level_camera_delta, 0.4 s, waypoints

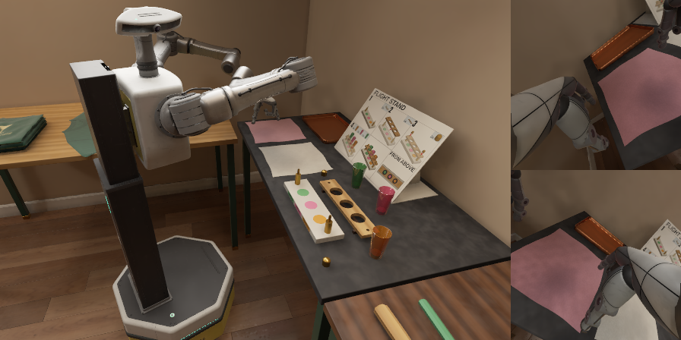R 49 573 1336, 0 100 0, 97 0 26, 74, tips 9 -10 133, 17 112 134, 7 47 81, -11 43 72. L -11 573 1537, 0 100 0, -96 0 -26, 49, tips 11 -6 134, 16 -96 136, 7 -47 80, -11 -43 71. Base. Camera 670, 0 54 84, 100 0 0

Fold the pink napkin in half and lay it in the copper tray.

R500500500500500500501t500500500m500500500r501500500 L499500500500500500499t500500500i500500499m500500500r500500500 B545493457
